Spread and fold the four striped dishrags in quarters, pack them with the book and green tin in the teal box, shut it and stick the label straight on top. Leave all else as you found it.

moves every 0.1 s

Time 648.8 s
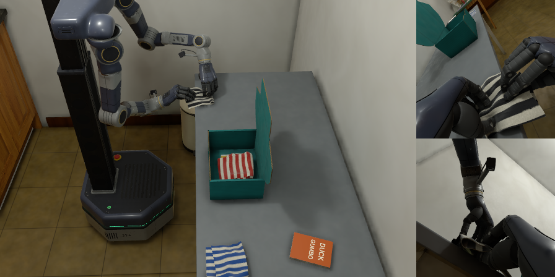C544 R480809647596528508528404503000t515537626i523552626m504553626r488547622l473549609e402781578 L495809652501600497479503598022t515472624i521436625m504435625r488441622l472439609e425773714

L502494502t500501500i500498500m500499500r500495500l500495501
L503491503t500508500i500492500m500493500r500490500l500489501
R498499500 L504489503t500504500i500495500m500496500r500491500l500491500
L505488504t500506500i500494500m500494500r500490500l501491499
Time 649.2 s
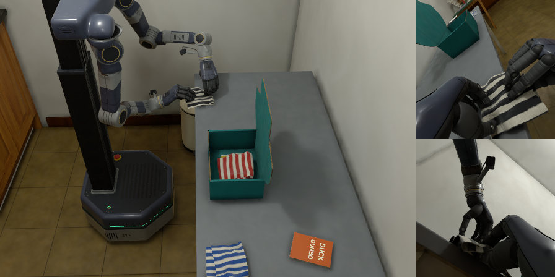C544 R480809647596528508528404503000t515537626i523552626m504553627r488547622l473549609e402781578 L496806653501600497479503598032t515477624i521430625m504430625r488432622l472430610e427772715

R499498499 L505486505m500497500r500494500
R499497499 L506486507t500502500i500498500r500497500l500497500
R499495500 L508486510t500501500i500499500r500499500l500499500
R500492500500499502500 L510487513
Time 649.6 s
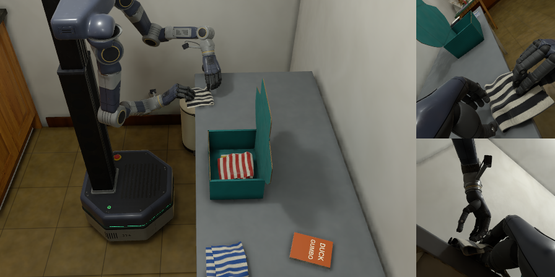C544 R480808647596528509528404503000t515537626i523552626m504553627r488547622l473549609e401780578 L500800656501600497478503598037t515479624i521427625m504427625r488427622l473425609e431770718

R502487499500499504500 L512487516t500501500i500499500m500499500r500499500l500499500
R504480499499498506500 L514487519500499500500
R505475499499497508500 L515487523500498500500t500501500i500499500m500499500r500499500l500499500
R507471498499497509500 L515488526500498500500l500499500
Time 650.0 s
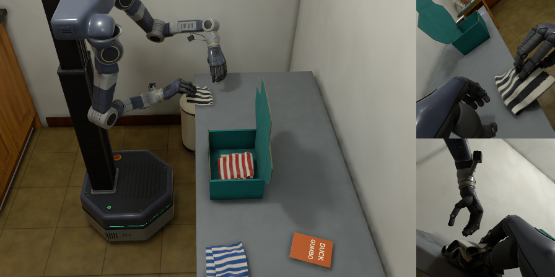C544 R482800647592537511537407505000t515537626i523552626m504553627r488547622l473549609e391779574 L506794665501600497477503597039t515480624i521426625m504426625r488426622l473424609e435766721

R508469499498497510500e475493496 L514488527500498500500t500502500i500499500m500499500r500499500l500499500
R508468499498496511500 L512489526500498500500
R508468499499495511500 L508489525500498500500m500499500r500499500l500499500e504490512
R508470499499495509500 L504489523500498500500
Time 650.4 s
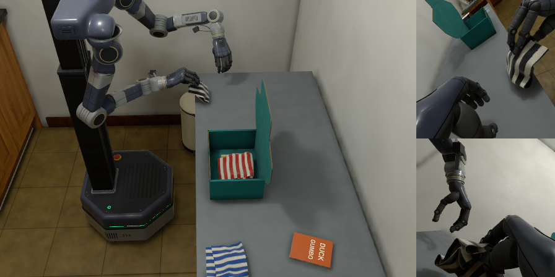C544 R485787646584553515552415509000t515537626i523552626m504553627r488547622l473549609e381776574 L512790677501600496474504597041t514481624i521425625m504425625r487425622l472423609e438762726

R507471499499495508500 L500488522
R507472499498494508500 L498488520500499500500
R507473499498492508500e490498518 L498488520500498500500
R507474499498492507500e497500517 L497490517500498500500
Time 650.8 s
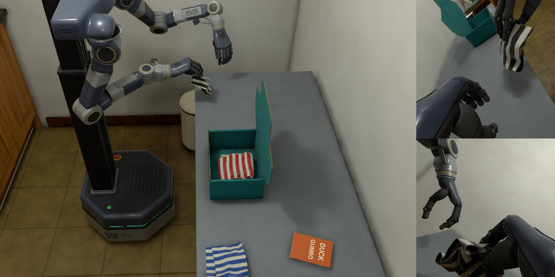C544 R489775646574564521561423517000t515537626i523552626m504553627r488547622l473549609e377774579 L512785687501600496472504596042t514482624i521425625m504425625r487424622l472422609e437760729

R507476499498493505500e509504508 L497491515
R506479499498493505500e521508498 L497491513500499500500
R507479498497492506500 L497491514500498500500
R507477499497490507500 L497490515
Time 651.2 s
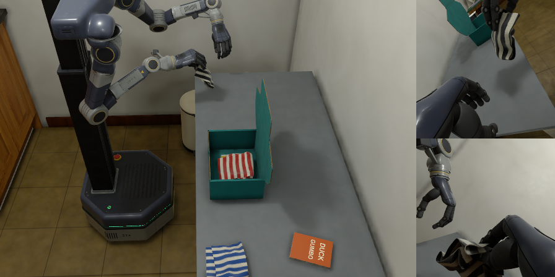C544 R492765646566570526565429526000t515537626i523552626m504553626r488547622l473549609e385778579 L511781693501600496470504595042t514482624i521425625m504425625r487424622l472422609e436759732

R507476500497488507500 L497490516500499500500
R507477501496488507500 L496490516499498500500
R507480501496488506500 L495492514
R506483500497488506500 L496493511500499500500
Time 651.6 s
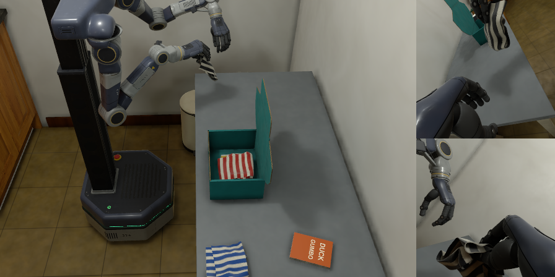C544 R495756647553578533566438542000t515537626i523552626m504553626r488547622l473549609e403781582 L510777701501600495468505594042t514482624i521425625m504425625r487424622l472422609e434757734

R506485499497488506500 L496494509500499500500
R505488499496489505500 L497495507499499499500
R505490499496489504500 L497495507
R505490500496489504500 L496495507
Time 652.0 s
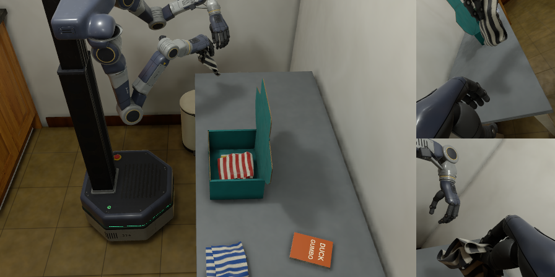C544 R498750647541584536562445556000t515537626i523552626m504553627r488547622l473549609e420780583 L509775705502600494466507594042t514482624i521425625m504425625r487424622l472422609e433757736

R506490499496490504500 L496496506499499500500
R506490499496489504500 L497496505
R505491499496489504500 L497496505499499499500
R505491499495489504500 L497496506
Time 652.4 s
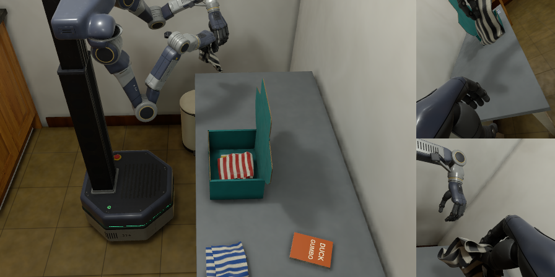C544 R500747647529588537554453570000t515537626i523552626m504553627r488547622l473549609e435776583 L508773707503600492465508593042t514482624i521425625m504425625r487424622l472422609e432757736

R505492499495489503500 L496497505499500500500
R504492500495489503500 L496497505498500500500
R504493500495488503500 L496497504498499499500
R504493499495488503500 L496497504
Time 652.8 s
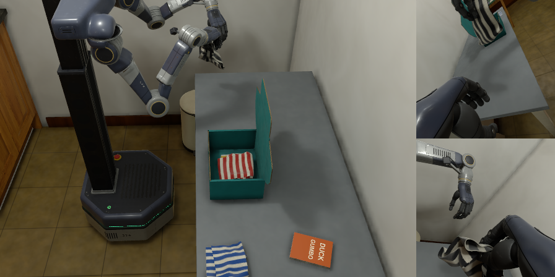C544 R502743647518592533543462582000t515537626i523552626m504553627r488547622l473549609e448769583 L507772710504599490465511593042t514482624i521425625m504425625r487424622l472422609e430757737

R504493499496489502500 L496497503499500499500
R503494499496489502500 L497497503498500499500
R503495500495489502500 L497497502
R503496500495489501500 L497498502498499500500e497499503
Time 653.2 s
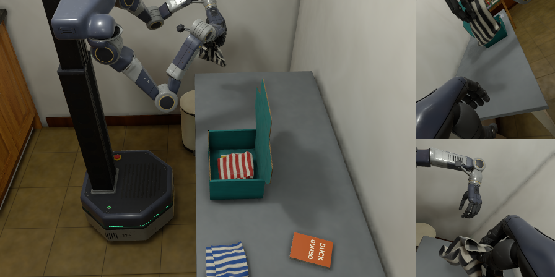C544 R504741647510595529529469591000t515537626i523552626m504553627r488547622l473549609e457762582 L506771712505599488464513593042t514482624i521425625m504425625r487424622l472422609e429758737

R501497500496490501500 L497499501
R501498500497491501500 L497499501499500499500
R501498500497492500500 L497498500499500499500
R500498499497493500500 L497498500498500499500
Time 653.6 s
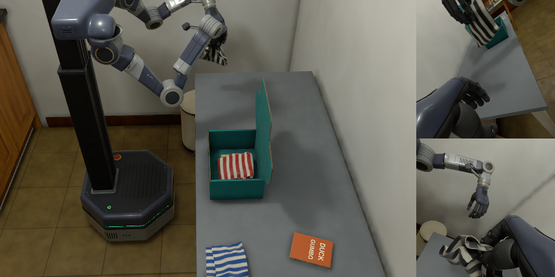C544 R505740647505597525516475595000t515537626i523552626m504553627r488547622l473549609e462757583 L505771712506599486464515592042t514482624i521425625m504425625r487424622l472422609e428758738

R500499499498494501500
R500499499498494500500 L498499499
R500499499498495500500 L498499499
R499499499499497500500 L498500499499500500500
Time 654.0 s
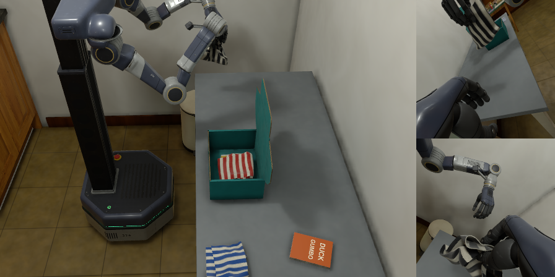C544 R505740647502598521507479597000t515537626i523552626m504553627r488547622l473549609e465754583 L504771712506599484464517592042t514482624i521425625m504425625r487424622l472422609e427758738

hold
R499500499500499500500
hold
R499499499 L499499499
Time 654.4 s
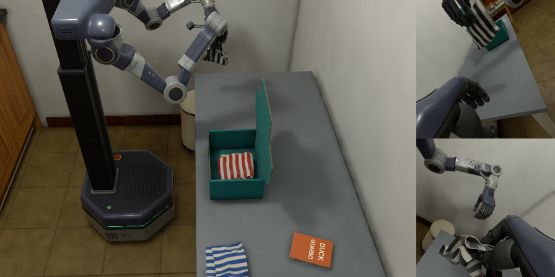C544 R505740647501598521506479598000t515537626i523552626m504553627r488547622l473549609e465754583 L504771712506598483464518592042t514482624i521425625m504425625r487424622l472422609e427759737

hold
hold
hold
R498499498 L499498499
hold
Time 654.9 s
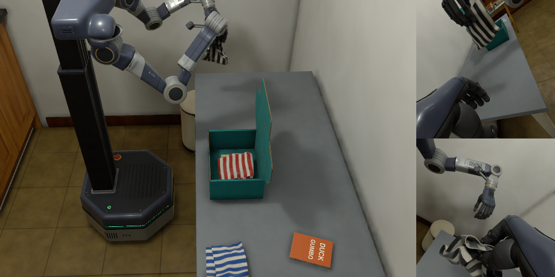C544 R505740647501598521506479598000t515537626i523552626m504553627r488547622l473549609e465754583 L504771712506598483464518592042t514482624i521425625m504425625r487424622l472422609e427758737

hold
hold
hold
hold
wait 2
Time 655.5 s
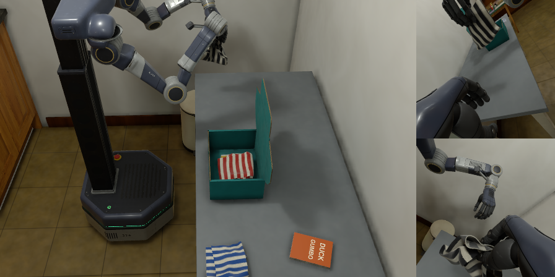C544 R505740647501598521506479598000t515537626i523552626m504553627r488547622l473549609e465754583 L504771712506598483464518592042t514482624i521425625m504425625r487424622l472422609e427758737

R501501499500502500500
R503503499499504500500
R504505499499505500500
R506506498499506500500
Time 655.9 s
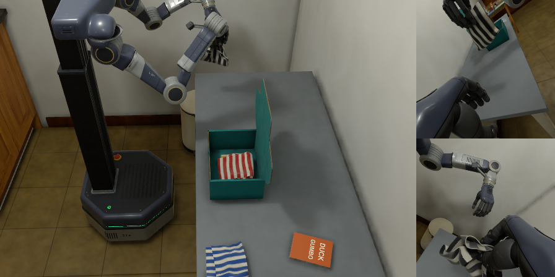C544 R507742647502598520511480597000t515537626i523552626m504553627r488547622l473549609e465754583 L504771712506598483464518592042t514482624i521425625m504425625r487424622l472422609e427758737

R508508498499508500500
R509510498499510500500
R510512499499512500500
R511513498499513500500
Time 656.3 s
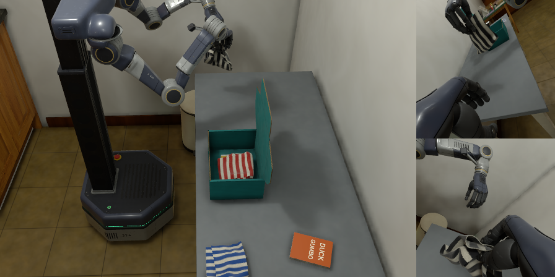C544 R511746646504598518525482595000t515537626i523552626m504553626r488547622l473549609e462757583 L504771712506598483464518592042t514482624i521425625m504425625r487424622l472422609e427758737

R511514498499514500500
R512515498498514500500
R512516498498514500500
R511517498499515500500
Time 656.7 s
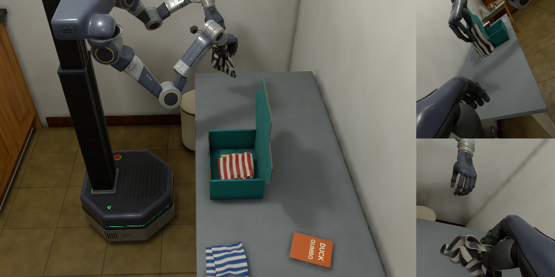C544 R517753646507599514545484588000t515537626i523552626m504553627r488547622l473549609e459760583 L504771712506598483464518592042t514482624i521425625m504425625r487424622l472422609e427758737

R510516498499515500500
R510516497499515500500
R509517497499515500500
R508517497499515500500
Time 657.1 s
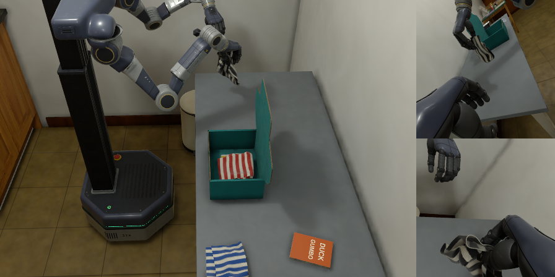C544 R522761645510599511565486575000t515537626i523552626m504553627r488547622l473549609e455764584 L504771712506598483464518592042t514482624i521425625m504425625r487424622l472422609e427758737

R508517497499515501500
R509516497499516501500
R509517497500517500500
R508517497500517500500
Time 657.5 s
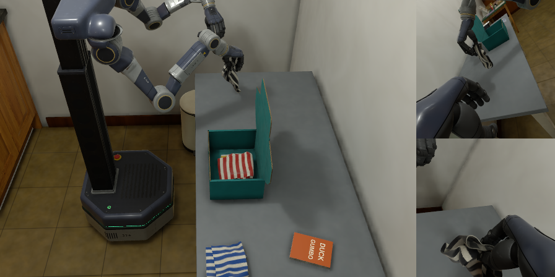C544 R527769644511599507581487557000t514537626i523552626m504553627r488547622l473549609e451767585 L504771712506598483464518592042t514482624i521425625m504425625r487424622l472422609e427758737

R507517497499517501500
R507517497499517501500
R507518496500516500500
R506519496500515500500
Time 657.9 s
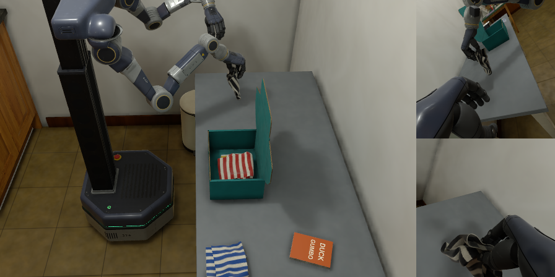C544 R530777642511599504593489534000t514537626i523552626m504553627r488547622l473549609e449769588 L504771712506598483464518592042t514482624i521425625m504425625r487424622l472422609e427758737

R504520496500514500500
R502520496500512500500
R498522496500510500500
R494523496500508499500
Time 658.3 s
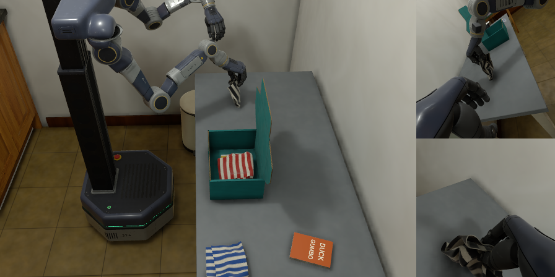C544 R531787641511599502598489516000t514537626i523552626m504553627r488547622l473549609e445771589 L504771712506598483464518592042t514482624i521425625m504425625r487424622l472422609e427758737

R486526496500507497500
R479527496500506495500
R476524496501503494500
R476520497501501494500
